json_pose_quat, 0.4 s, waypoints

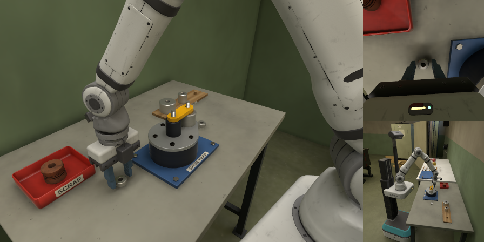R 471 241 23, 0 0 -100, 22 -98 0, 42. Base. Camera 73 395 432, 64 -57 -52, -66 -75 2
{"arm": {"position": [0.471, 0.241, 0.023], "rotation": [0.001, -0.994, -0.110, -0.002], "gripper": 0.042}, "base": [0.000, 0.000, 0.000]}

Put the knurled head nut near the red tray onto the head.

{"arm": {"position": [0.471, 0.241, 0.016], "rotation": [0.002, -0.994, -0.110, -0.003]}}
